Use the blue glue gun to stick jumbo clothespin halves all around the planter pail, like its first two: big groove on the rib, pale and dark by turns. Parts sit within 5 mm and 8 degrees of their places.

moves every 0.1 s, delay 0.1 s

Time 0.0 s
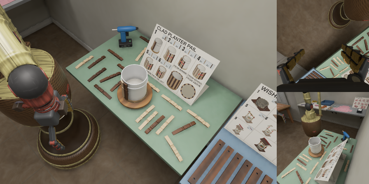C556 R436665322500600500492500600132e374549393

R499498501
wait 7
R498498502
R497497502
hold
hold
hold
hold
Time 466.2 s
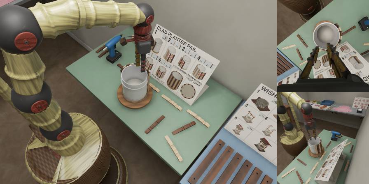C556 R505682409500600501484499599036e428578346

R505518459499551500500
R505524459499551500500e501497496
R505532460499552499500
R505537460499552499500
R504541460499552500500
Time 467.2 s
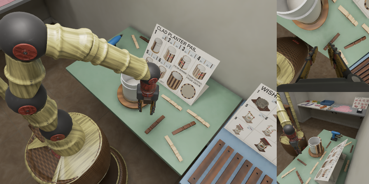C556 R511716367499600501599501485040e435579342

R504539469499539499500
R502535478499528499500
R500526489499515499500
R500516496499505499500
R499506500
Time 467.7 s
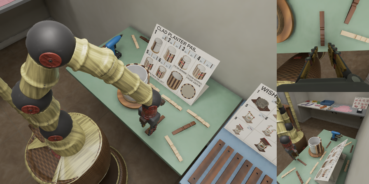C556 R512735353499600501571501429040e449584341

hold
R499498500
hold
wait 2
R499499501
hold
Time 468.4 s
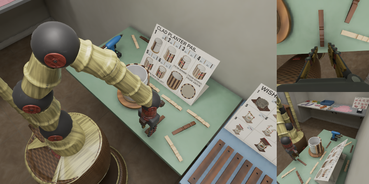C556 R512737353500600500571500429040e450585342

R498498501
hold
R499498500
hold
R499502500500501500490
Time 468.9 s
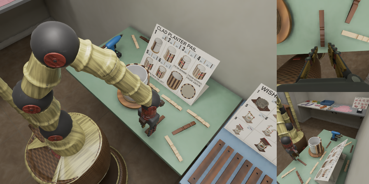C556 R512737354500600500571500429040e450585342

R498506500
R497511501
R497515501
R497516500
R498512500
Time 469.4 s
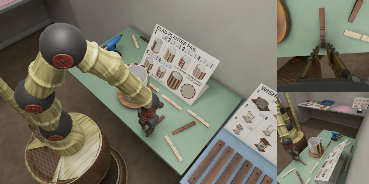C556 R512743354500600500570500429030e454587343

R499505500
hold
hold
R499499499500500500487
hold
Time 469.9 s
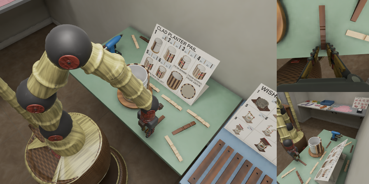C556 R511746354500600500570500429030e457588343

R499499500
hold
hold
hold
hold
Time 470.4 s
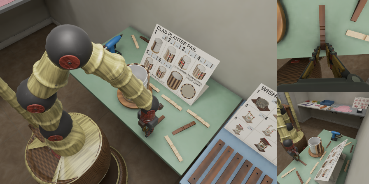C556 R511746354500600500570500429019e457588343

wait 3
R499492500
R499482500500499500500
R500466501500494500500
R501453503499487500500
R502441506499477501500
